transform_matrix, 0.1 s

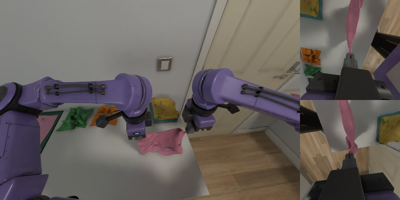R 357 -122 1077, 0 0 -100, 97 23 0, 2. L 313 68 1077, 0 0 -100, -97 -23 0, 2. Base. Head 6 46. Camera 130 7 1453, 69 7 -72, 10 -100 0
right matrix: -0.228 0.974 0.001 0.357 0.974 0.228 -0.001 -0.122 -0.002 0.001 -1.000 1.077; gripper: 0.002
left matrix: 0.228 -0.974 -0.001 0.313 -0.974 -0.228 0.000 0.068 -0.001 0.001 -1.000 1.077; gripper: 0.002
base: 0.000 0.000 0.000
head: 0.100 0.799

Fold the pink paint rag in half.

right matrix: -0.227 0.974 0.000 0.357 0.974 0.227 -0.002 -0.122 -0.002 0.000 -1.000 1.077; gripper: 0.000
left matrix: 0.228 -0.974 -0.002 0.313 -0.974 -0.228 -0.001 0.068 0.000 0.002 -1.000 1.077; gripper: 0.000
